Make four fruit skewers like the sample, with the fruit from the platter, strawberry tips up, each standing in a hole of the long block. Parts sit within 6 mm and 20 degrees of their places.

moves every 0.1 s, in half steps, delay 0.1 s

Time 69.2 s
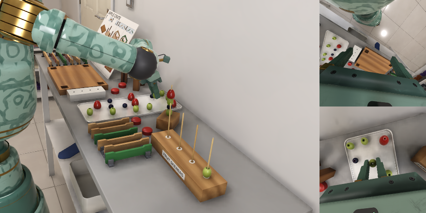C526 R506616536533593517546500411021e492561455 L385565535501600501426500568110e336505588

R507402463
R511408447
R513416433
R515426420
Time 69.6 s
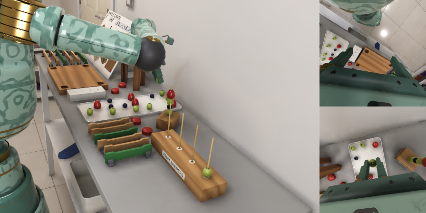C526 R508600526533593518546500411021e497551445 L385565535501600500426500568110e336505588

R517436412
R518448406
R519456402
R521466399
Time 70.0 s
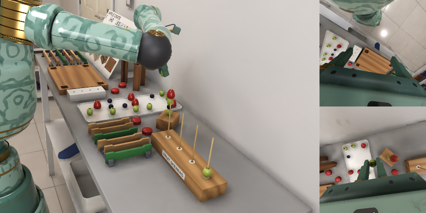C526 R512587505533593518546500411021e499544426 L385565535501600500426500568110e336505588

R520474396
R519480394
R520484392
R522488393
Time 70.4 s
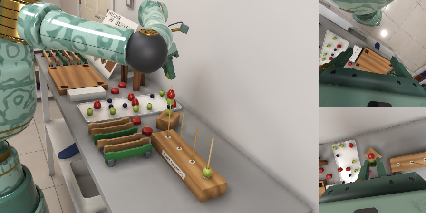C526 R516583485533593518546500411021e493540404 L385565535501600500426500568110e336505588

R522492393
R520496392498500499500
R519500394
R521504394
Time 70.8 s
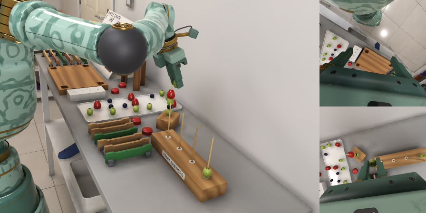C526 R521583460533593518546500411021e481533384 L385565535501600501426500568110e336505588

R521506394
R519508394e430476438
R519508394e434486449
R520512396e440490459
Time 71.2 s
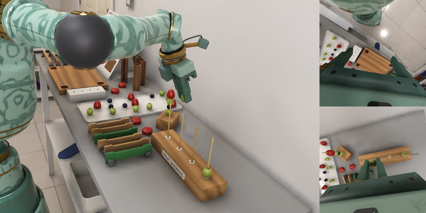C526 R525584440533593518546500411021e467528371 L385565535501600501426500568110e336505588

R519514402e445492466
R514512422
R510508445498500499500
R505504467
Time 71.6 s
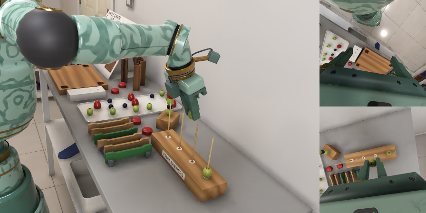C526 R528587424533593518546500411021e457526365 L385565535501600501426500568110e336505588

R503502481
R502502492
hold
R500502500
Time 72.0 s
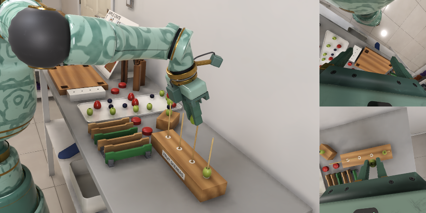C526 R529588421533593517546500411021e456526365 L385565535501600501426500568110e336505588

hold
R498502499
hold
hold
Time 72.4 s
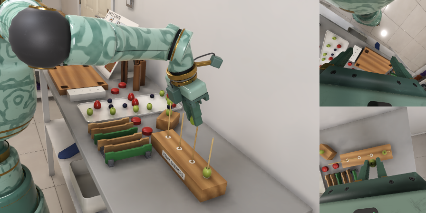C526 R529588421533593517546500411021e456526365 L385565535501600501426500568110e336505588

R500500500
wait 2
R506500510
R513502520
R514504525
R514504525
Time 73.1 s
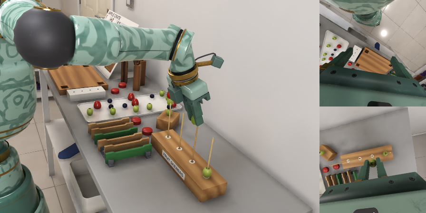C526 R530589424533593517546500411021e460527367 L385565535501600501426500568110e336505588

R512506517
R506508510
R503512504
R499514502
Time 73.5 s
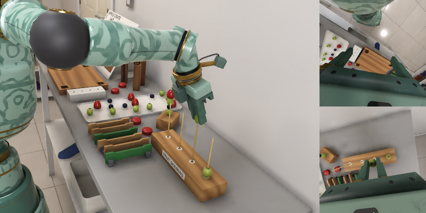C526 R533590427533593517546500411021e463528368 L385565535501600501426500568110e336505588

R500518500
R498522499
R498534499
R498546499
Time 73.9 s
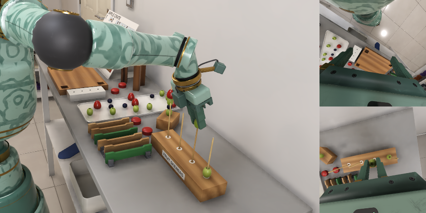C526 R533595427533593517546500411021e464528369 L385565535501600501426500568110e336505588

R498566499e513516506
R497580501
R499582502
R497578501
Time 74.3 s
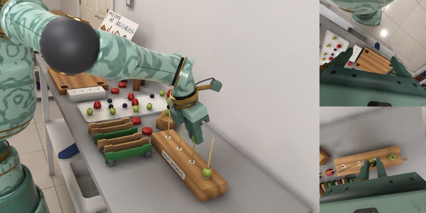C526 R532610427533593517546500411021e468531371 L385565535501600501426500568110e336505588

R497558501
R498536499
R498516499
hold
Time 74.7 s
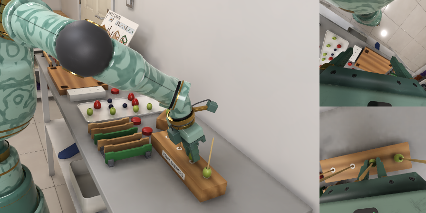C526 R532621427534593517546500411021e471532374 L385565535501600501426500568110e336505588

hold
hold
R498498499500500500513
hold
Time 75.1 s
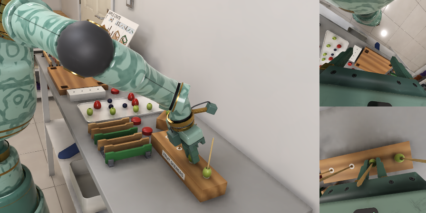C526 R532621427534593517546500411034e471532374 L385565535501600501426500568110e336505588

hold
hold
R496494500
R488482496
R473466505
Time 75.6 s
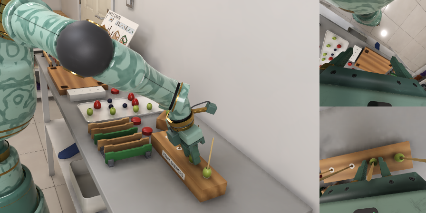C526 R531620427534593517546500411034e470531373 L385565535501600501426500568110e336505588

R453450519
R441446542e477492484
R437454565e496502498
R439468582e520508514
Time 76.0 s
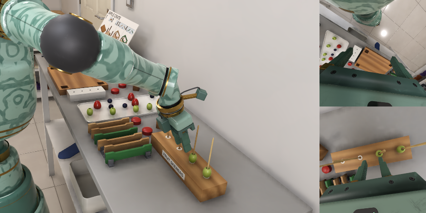C526 R520609435534593517546500411034e465530370 L384565535500600501426500568110e336505588

R444478590e539510529
R444486595e549518536
R444492595502500501500
R442496594
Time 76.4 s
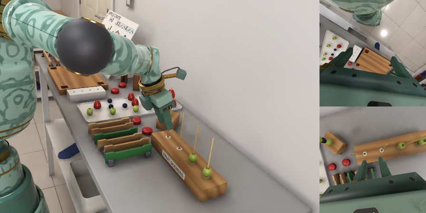C526 R508606454534593517546499411034e475533377 L385565535500600501426500568110e336505588

R438500592
R435504590
R433506590
R432510587502500501500e555534605
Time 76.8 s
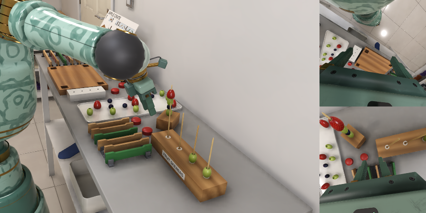C526 R495606473534593517546499411034e489541395 L385565535501600501426500568110e336505588

R430512583
R428514582
R426520582
R429524581
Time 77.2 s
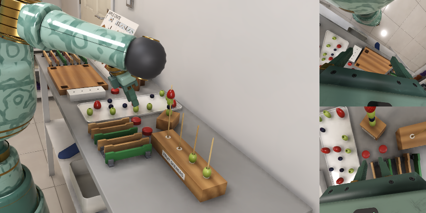C526 R482609489534593517546499411034e497548420 L385565535500600501426500568110e336505588

R430528577501500503500
R441530565
R456528547
R474522530
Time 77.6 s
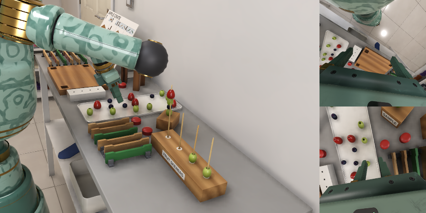C526 R469615504533593517546499411034e496555441 L385565535501600501426500568110e336505588

R488514516
R495508506
R497504501
R498502499
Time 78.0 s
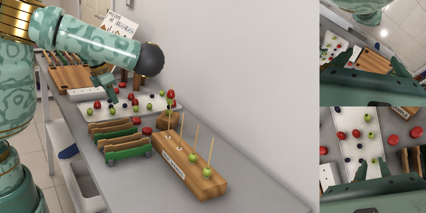C526 R466618507533593517546500411034e496557444 L385565535501600501426500568110e336505588

hold
hold
hold
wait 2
R498510499
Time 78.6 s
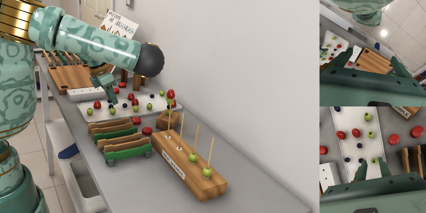C526 R466619507533593517546500411034e496557444 L385565535501600501426500568110e336505588

R498522499
R500540500
R501550498
R499544497
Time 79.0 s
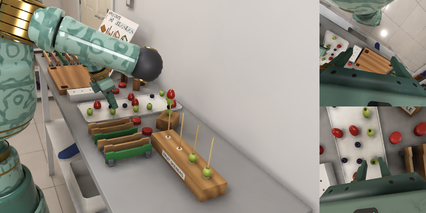C526 R466628507533593517546500411034e494561444 L385565535501600501426500568110e336505588

R499530497
R498516499
R500504500
hold
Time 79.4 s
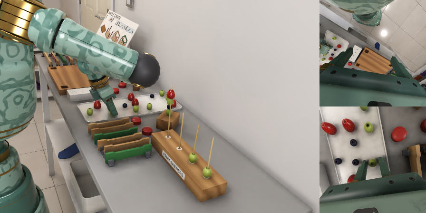C526 R466630507533593517546500411034e493564444 L385565535501600501426500568110e336505588

R500498500500500500485
hold
hold
hold
hold
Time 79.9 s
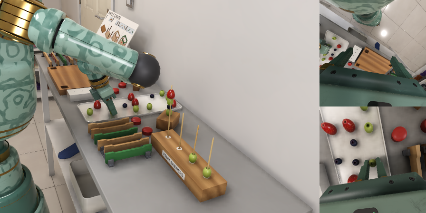C526 R466630507533593517546500411020e493564444 L385565535501600501426500568110e336505588

hold
R501484498
R503466495
R520446483
R538434468
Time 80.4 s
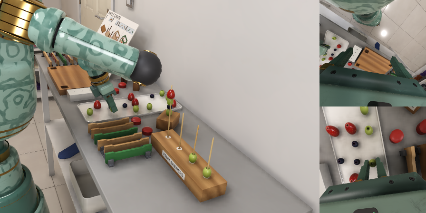C526 R468624505533593517546500411020e495560441 L385565535501600501426500568110e336505588

R559432453
R570436445
R576442437
R578448434
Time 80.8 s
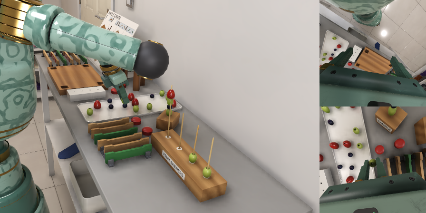C526 R483609492533593518546501411020e497549422 L385565535501600501426500568110e336505588

R575452430499500497500
R572452427
R568456422
R565458418
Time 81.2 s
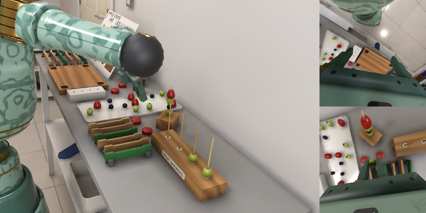C526 R497601479533593518546500411020e491540399 L385565535501600500426500568110e336505588

R559458413
R554460409498500499500
R552464405
R549468402e428482429
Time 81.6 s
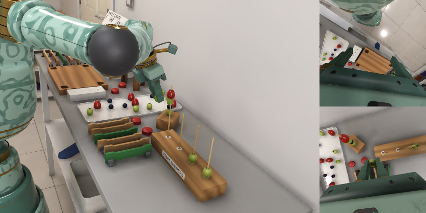C526 R508592460533593518546500411020e478533380 L385565535501600501426500568110e336505588

R546472402e427490435
R545476406
R538484423
R529492445
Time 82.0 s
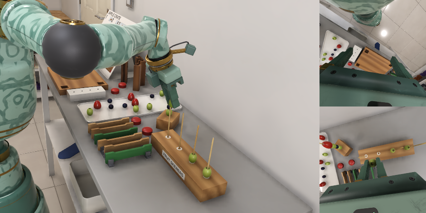C526 R518588441533593518546501411020e464531369 L385565535501600501426500568110e336505588

R520496470498500499500
R511500483
hold
R502502496
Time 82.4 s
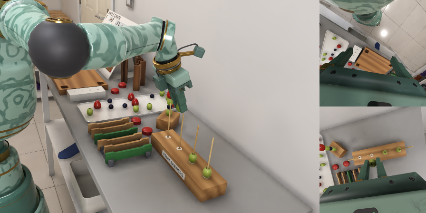C526 R520587437533593518546500411020e462531367 L385565535501600501426500568110e336505588

hold
R500502500
hold
R500502500
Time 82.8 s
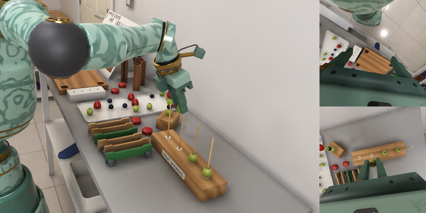C526 R521588436533593517546500411020e462531367 L385565535501600501426500568110e336505588

hold
hold
hold
R504500511
R509502522
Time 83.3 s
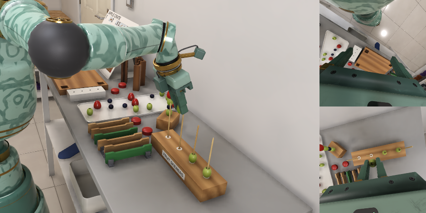C526 R521588437533593517546500411020e463531368 L385565535501600501426500568110e336505588

R513504529
R513504529
R508506520
R505508512
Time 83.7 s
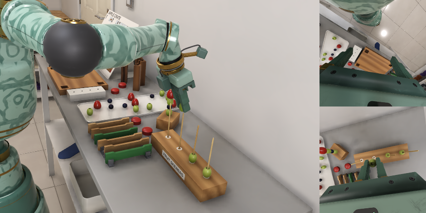C526 R524589443533593517546500411020e468531372 L385565535501600501426500568110e336505588

R502512505
R499514502
R498518499
R498522499
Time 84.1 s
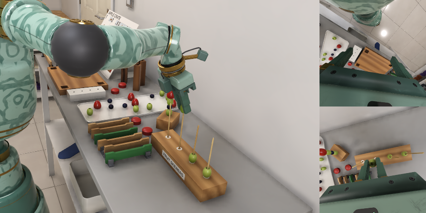C526 R524592443533593517546500411020e469531372 L385565535501600501426500568110e336505588

R499534497e504508504
R501546498e506510505
R501566498e513508511
R498580499e516508512
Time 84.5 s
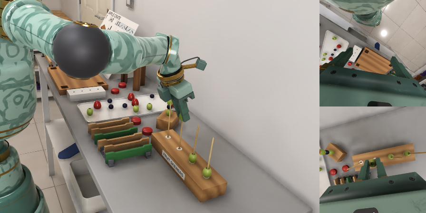C526 R524600443533593517546500411020e471533373 L385565535501600501426500568110e336505588

R498584499
R499578497
R499558497
R498536499
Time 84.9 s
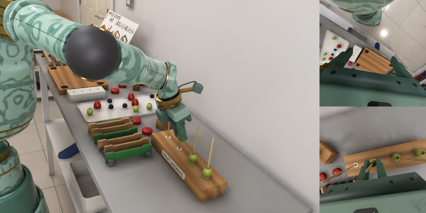C526 R524618443533593517546500411020e475535377 L385565535501600501426500568110e336505588

R496516498
hold
hold
R499498502
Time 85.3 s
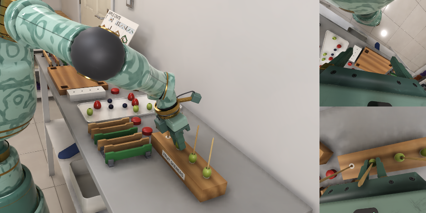C526 R524621442534593517546500411020e475535377 L385565535501600501426500568110e336505588

R499498502500500500513
hold
hold
hold
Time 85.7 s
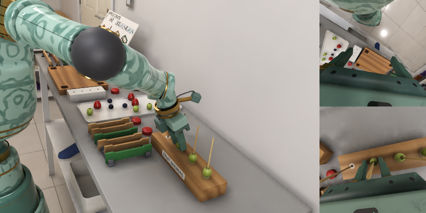C526 R524621443534593517546500411033e475535378 L385565535501600501426500568110e336505588

R498498499
R493488496
R483474494
R465452498500504500500
